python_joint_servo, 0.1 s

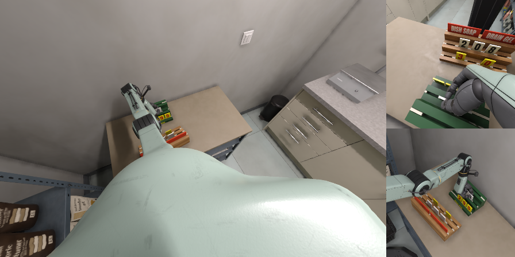R joints -13 51 34 -17 -96 -161, 742 50 107, 50 -33 -80, -86 -11 -49, 0, tips 24 36 150, 27 56 144, 7 43 87, -12 40 81. Torso joints 786. Camera 93 -20 889, 46 -15 -87, -31 -95 0
arm.servo_j([-0.235, 0.884, 0.597, -0.298, -1.683, -2.818])
arm.gripper.move(0.000)
arm.move_thumb(0.024, 0.036, 0.150)
arm.move_index(0.027, 0.056, 0.144)
arm.move_middle(0.007, 0.043, 0.087)
arm.move_ring(-0.012, 0.040, 0.081)
torso.move(0.786)

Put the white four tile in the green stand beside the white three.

arm.servo_j([-0.234, 0.897, 0.564, -0.296, -1.663, -2.814])
arm.move_thumb(0.025, 0.039, 0.150)
arm.move_index(0.026, 0.053, 0.142)
